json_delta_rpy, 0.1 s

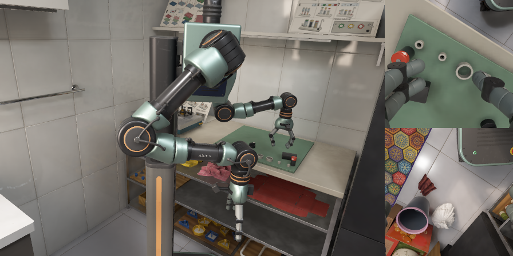R 152 -275 868, 0 0 -100, 0 100 0, 126, tips 0 -75 146, 12 74 147, -12 74 147. L 470 280 910, 0 0 -100, -99 14 0, 52, tips 0 35 146, 12 -34 147, -12 -34 147. Base. Camera -18 -999 1446, 2 94 -34, 100 -1 5

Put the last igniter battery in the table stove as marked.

{}
